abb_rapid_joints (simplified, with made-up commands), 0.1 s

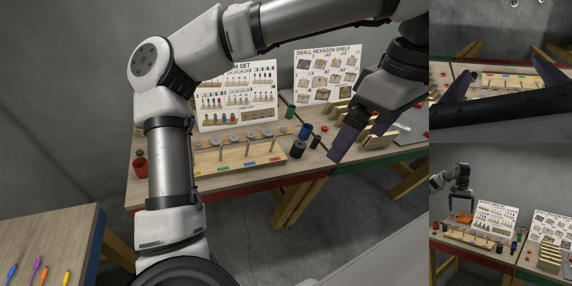R joints 8 115 57 108 53 109 43, 352 -347 404, -1 -1 -100, -10 99 -1, 110. Torso joints 675. Base. Head -24 46. Camera 244 -32 628, 64 -28 -71, -40 -92 0
MoveAbsJ [8.3,115.0,56.6,108.4,53.5,108.8,43.1], v10, fine, tool0;
g_MoveTo 110.0;
Set_torso [675.2];
Set_base [0.0,0.0,0.0];
Set_head [-23.6,45.6];

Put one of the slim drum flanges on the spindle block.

MoveAbsJ [3.0,112.8,60.8,109.4,57.2,103.3,34.0], v300, fine, tool0;
g_MoveTo 71.1;
